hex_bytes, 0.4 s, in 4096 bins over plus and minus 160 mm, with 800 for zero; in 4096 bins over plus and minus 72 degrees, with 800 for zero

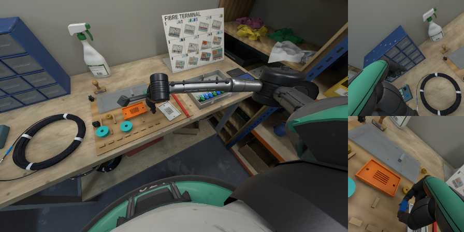R -91 409 327, 0 100 -1, -40 1 91, 10, tips 15 29 124, 15 64 125, 7 44 63, -10 41 57, -22 41 51. L -463 64 133, 1 100 0, 45 0 -89, 96, tips 15 12 123, 21 -106 124, 4 -106 125, -13 -107 122, -28 -104 102. Base. Head -18 52. Camera 1365, 1 82 57, 100 -2 0

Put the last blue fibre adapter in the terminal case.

3E17F87407FA7C27E9FFF80080080080080080080080080080080C7F47FD80C7F8800800800800800800000800800800800800800800800800800800800800800800800800800800800
